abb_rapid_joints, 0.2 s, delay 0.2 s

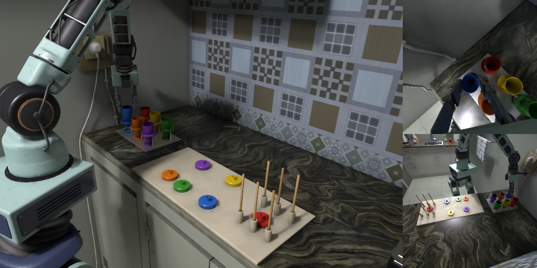R joints 17 38 43 104 -31 31 -4, 570 189 119, 25 23 -94, 68 -73 0, 43. Torso joints 390. Base. Camera -378 -642 560, 81 41 -42, 46 -89 2
MoveAbsJ [17.5,38.5,42.7,103.8,-30.9,31.1,-3.8], vmax, fine, tool0;
g_MoveTo 42.6;
Set_torso [390.3];
Set_base [0.0,0.0,0.0];

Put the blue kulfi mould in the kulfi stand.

MoveAbsJ [15.5,40.2,39.9,104.6,-32.7,27.8,-2.4], vmax, fine, tool0;
g_MoveTo 39.2;
Set_base [-0.3,0.0,0.0];
